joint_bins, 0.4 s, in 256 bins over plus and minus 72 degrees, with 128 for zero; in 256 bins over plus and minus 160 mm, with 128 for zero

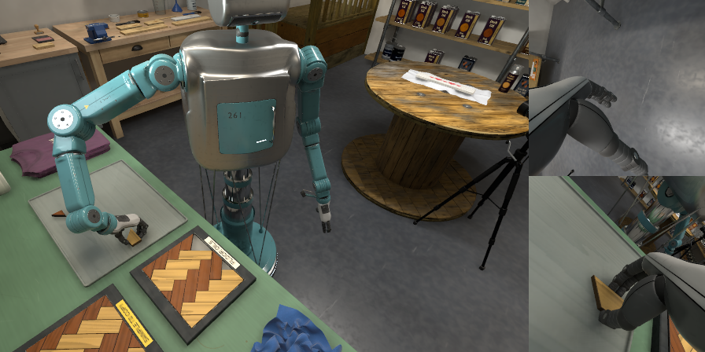R joints 16 70 -51 80 109 -71 -130, 235 -430 821, 0 0 -100, -49 87 0, 33, tips 15 22 125, 24 70 126, 7 70 126. L joints -15 14 0 55 1 -20 -1, 152 391 575, -34 24 -91, -94 -1 34, 96, tips 15 12 123, 21 -106 124, 4 -106 125. Torso joints 414. Base. Camera 945 -236 1680, -70 27 -66, 30 95 7

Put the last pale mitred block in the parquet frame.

124 139 132 143 136 136 143 45 128 129 128 128 127 127 128 126 127 128 128 128 128 128 128 128 255 128 128 128 128 128 128 128 128 128 128 128 128 128
